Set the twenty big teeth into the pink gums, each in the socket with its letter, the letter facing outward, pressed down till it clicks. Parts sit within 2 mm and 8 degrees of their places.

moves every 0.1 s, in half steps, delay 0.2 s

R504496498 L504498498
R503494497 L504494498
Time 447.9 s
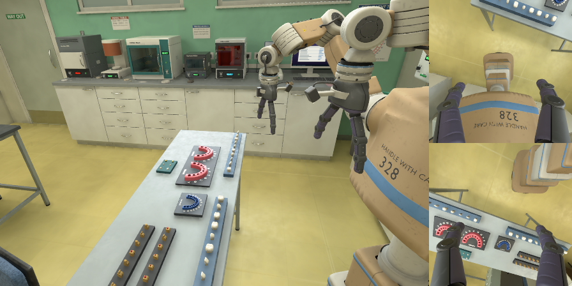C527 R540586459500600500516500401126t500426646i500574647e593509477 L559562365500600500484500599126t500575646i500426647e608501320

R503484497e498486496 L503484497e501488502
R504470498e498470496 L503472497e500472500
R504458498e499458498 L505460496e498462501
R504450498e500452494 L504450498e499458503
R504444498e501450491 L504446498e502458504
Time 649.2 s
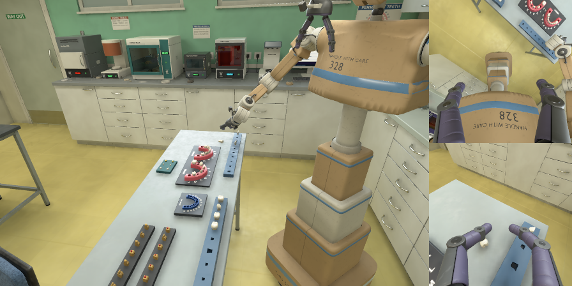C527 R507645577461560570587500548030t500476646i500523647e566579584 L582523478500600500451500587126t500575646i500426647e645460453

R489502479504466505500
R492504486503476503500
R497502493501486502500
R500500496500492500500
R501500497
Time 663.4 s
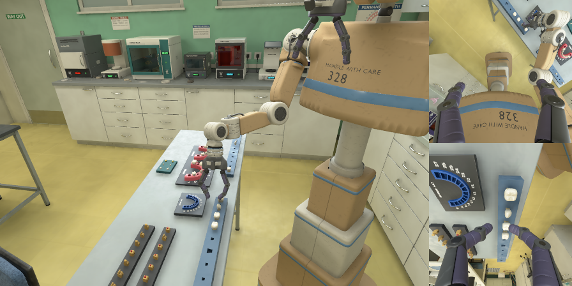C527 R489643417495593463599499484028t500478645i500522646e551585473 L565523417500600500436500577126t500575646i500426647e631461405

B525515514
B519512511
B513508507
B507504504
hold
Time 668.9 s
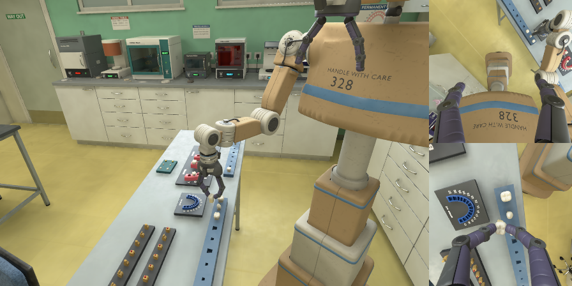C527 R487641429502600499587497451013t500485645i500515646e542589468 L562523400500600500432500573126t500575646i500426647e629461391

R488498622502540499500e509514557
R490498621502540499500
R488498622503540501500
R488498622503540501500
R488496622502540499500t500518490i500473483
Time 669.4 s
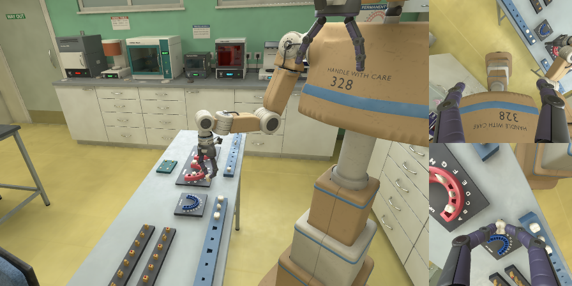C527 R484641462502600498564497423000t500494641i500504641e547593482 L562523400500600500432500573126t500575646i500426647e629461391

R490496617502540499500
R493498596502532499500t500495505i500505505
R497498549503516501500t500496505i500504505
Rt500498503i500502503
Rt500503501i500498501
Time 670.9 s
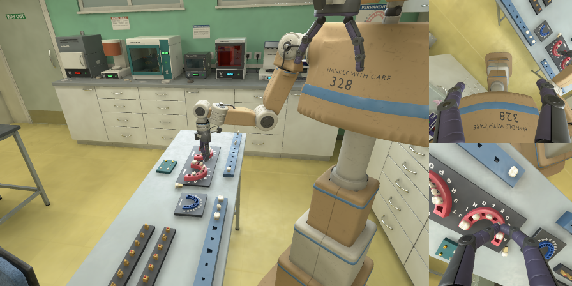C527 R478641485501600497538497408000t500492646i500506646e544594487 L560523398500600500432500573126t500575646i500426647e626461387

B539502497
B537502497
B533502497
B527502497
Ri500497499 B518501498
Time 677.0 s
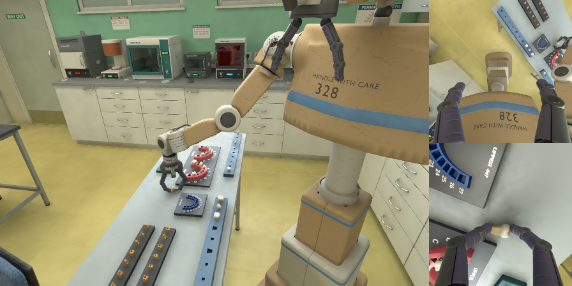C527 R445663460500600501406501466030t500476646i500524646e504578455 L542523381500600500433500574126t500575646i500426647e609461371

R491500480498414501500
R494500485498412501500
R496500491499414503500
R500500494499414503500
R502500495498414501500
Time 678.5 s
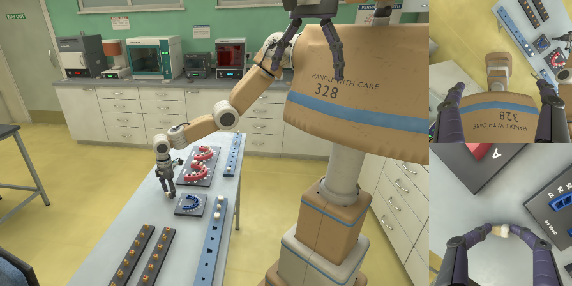C527 R441663454500600500563500423030t500477646i500524646e504580465 L542523381500600500433500574126t500575646i500426647e609461371

R507500501
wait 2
Rt500503499i500496499
Rt500501500i500499500
Rt500499500i500501500
Rt500497500i500503500
Rt500496500i500503500
hold
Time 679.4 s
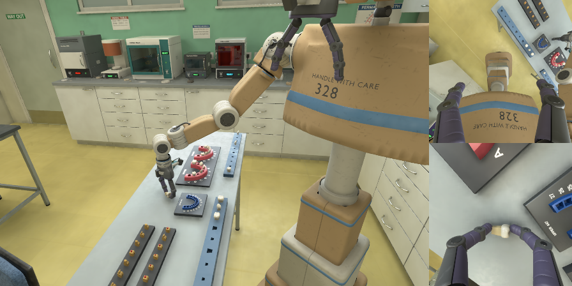C527 R441663454500600500564500423032t500476645i500525646e504580465 L542523381500600500433500574126t500575646i500426647e609461371

R505496502i500503501
R505488502
R504474500t500498501i500503501
R506458498503492497500t500498500i500501500
R506448498506484493500t500498500
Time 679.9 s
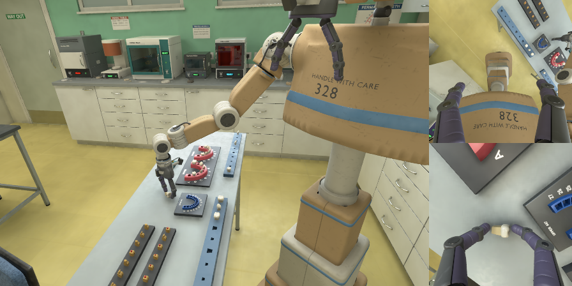C527 R441661454500600500564500423038t500473646i500528646e505581465 L542523381500600500433500574126t500575646i500426647e609461371

R505438496511470489500t500499500
R504434494517456484500
R505454491525444481500
R507480491532436482500t500504500i500496500
R510494492535434485500
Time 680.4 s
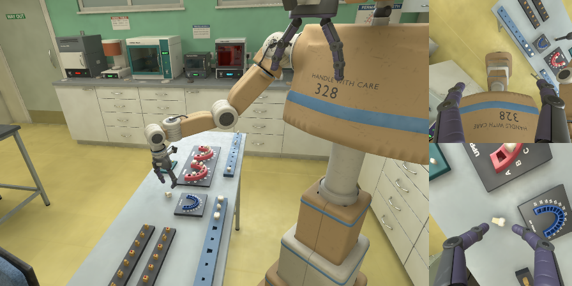C527 R441648453509598515586500448040t500471646i500528646e500576463 L542523381500600500433500574126t500575646i500426647e609461371

R510494492537432489500t500500501i500499500
R511494491536432493500t500507498i500489497
R511496491537434500500t500501500i500499500
R514498492535434505500t500509497i500488497
R514498492534434508500t500498501i500503502
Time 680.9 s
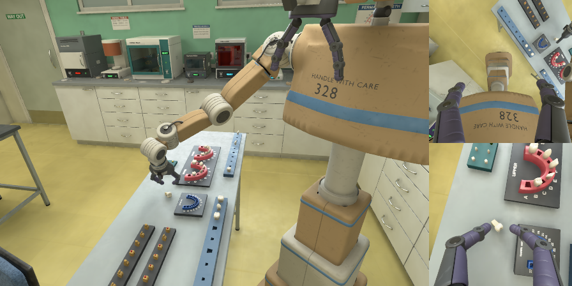C527 R442647451496586550600500508026t500478645i500521645e497572457 L542523381500600500433500574126t500575646i500426647e609460371

R515498494531440511500
R511498495527446513500i500506502
R511500495522454512500
R510500498515464511500
R508498499510474509500
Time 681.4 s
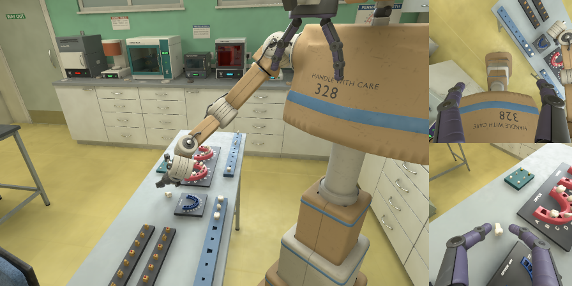C527 R444647450457568559581500559030t500476646i500523647e501578465 L542523382500600500433500574126t500575646i500426647e609461371

R506498500507484506500
R504498500504492505500
R504496498502494504500
hold
hold
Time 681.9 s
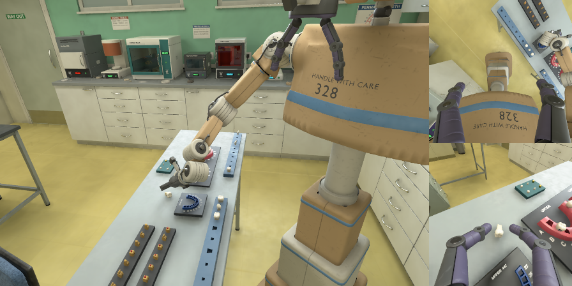C527 R444648449445562556571500570031t500476646i500524647e501578468 L542523381500600500433500574126t500575646i500426647e609461371

R503496501
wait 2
R502510499502502499500t500501500i500499500
R500524500502504499500
R500536500
R502542499500502500500
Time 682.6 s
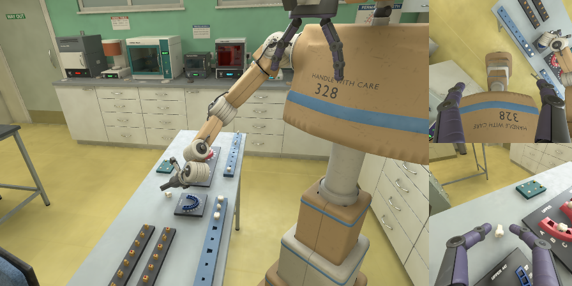C527 R444650449445562556571499570030t500476646i500523647e501577465 L542523382500600500433500574126t500575646i500426647e609461371

R499542503
R498536505
R497528508498500501500
R496516506
hold
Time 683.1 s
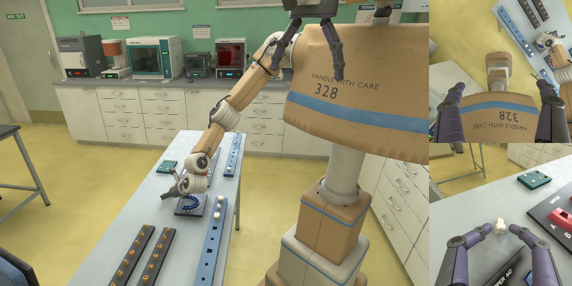C527 R443661450446561558573499569029t500477646i500523647e504578454 L542523381500600500433500574126t500575646i500426647e609461371

R503498503
R503496503
hold
hold
Rt500505500i500495500
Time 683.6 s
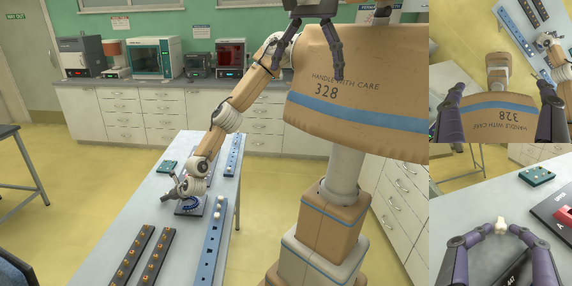C527 R442663451446562557573499569029t500477646i500523647e504578453 L542523382500600500433500574126t500575646i500426647e609461371

hold
Rt500505500i500495500
Rt500505500i500495500
Rt500501500i500499500
Rt500505498i500492497
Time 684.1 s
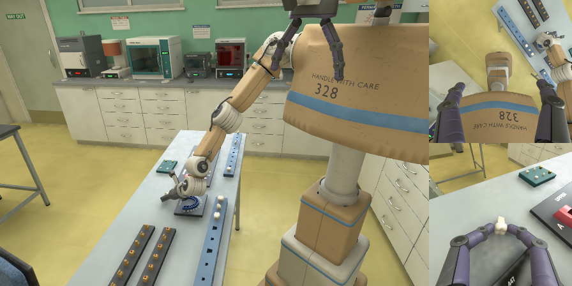C527 R442663451446562557573499569019t500482646i500518647e504578453 L542523381500600500433500574126t500575646i500426647e609461371

Rt500509496i500484494
Rt500513495i500480492
Rt500512495i500481492
R504488500t500513495i500481492
R504478500
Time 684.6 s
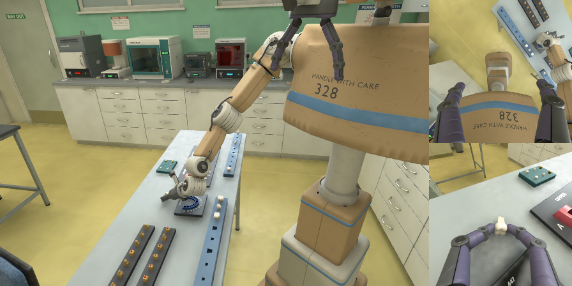C527 R442663451446562557573499569016t500483646i500516646e504578453 L542523381500600500433500574126t500575646i500426647e609461371

R504466500
R503454501e487496542
R503442501
R503438501
R503444501
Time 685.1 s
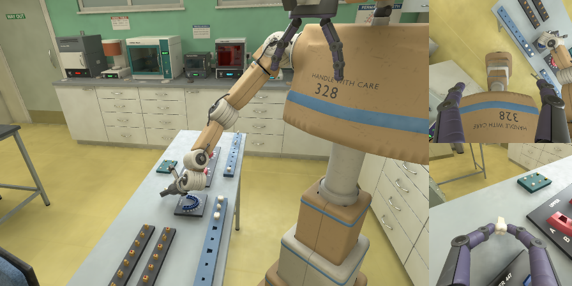C527 R442654451446562557573500569016t500483646i500516646e501577464 L542523382500600500433500574126t500575646i500426647e609460371

R503456501
R503472501
R502484499
hold
hold
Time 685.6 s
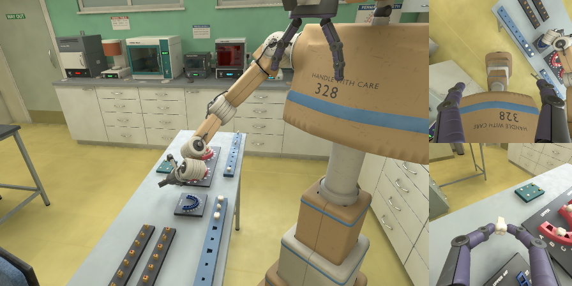C527 R442645451446562557573500569016t500483646i500516646e500577469 L542523381500600500433500574126t500575646i500426647e609460371

hold
R506484510497508499500
R510472524493518494500
R514478544487532490500
R519488561481544486500
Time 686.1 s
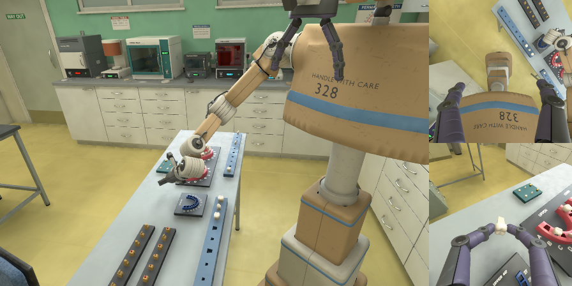C527 R443643453451564559577500564016t500483646i500516646e501578471 L542523381500600500433500574126t500575646i500426647e609460371

R524494577475556487500
R526494589469564487500
R529494596466568491500
R531494595465568495500
R530492598465570499500
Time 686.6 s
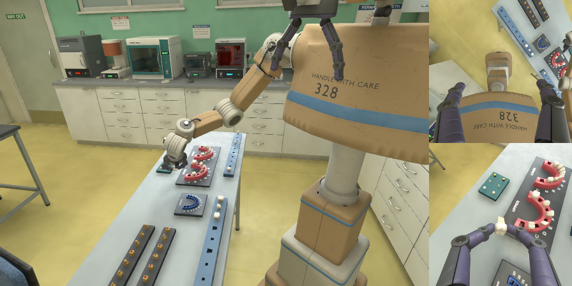C527 R449642474491583554598500517016t500483646i500516646e510584478 L542523382500600500433500574126t500575646i500426647e609460371

R529492596465568504500
R531494595467568509500
R533494599467570514500
R535494598469570519500
R533494595473568522500
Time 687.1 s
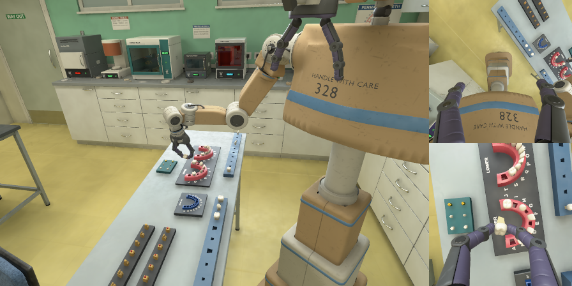C527 R458642500511597520589499454016t500483646i500516646e518588482 L542523381500600500433500574126t500575646i500426647e609460370

R534494596476570525500
R535496594479570528500
R536496596483570533500
R534494592488566533500
R533494584492562532500
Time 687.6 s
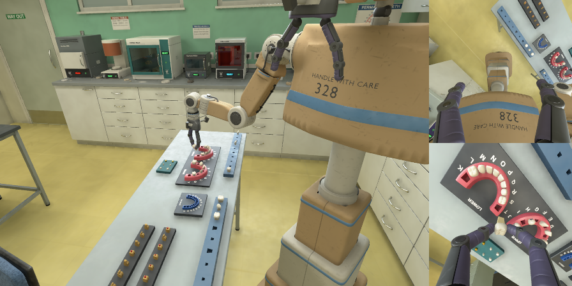C527 R467642525490599494544499410016t500483646i500516646e522590483 L542523382500600500433500574126t500575646i500426647e609460370

R527496575495556530500
R522502562500548526500
R519506551502540521500
R512510534502528514500
R507514523502518510500
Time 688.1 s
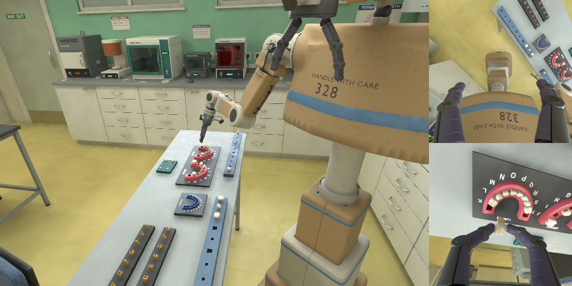C527 R473643544464593500497499400016t500483646i500516646e521590482 L542523381500600500433500574126t500575646i500426647e609460370

R506514515503512507500e498502496
R505510507e498500494
R503502503503504501500
R503498501
hold
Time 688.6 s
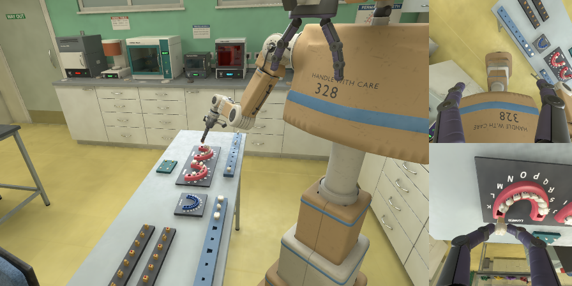C527 R474646548459591505487499401016t500483646i500516646e521590481 L542523381500600500433500574126t500575646i500426647e609460370

hold
hold
hold
R502498499
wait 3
R497508499497500499500
R494520500
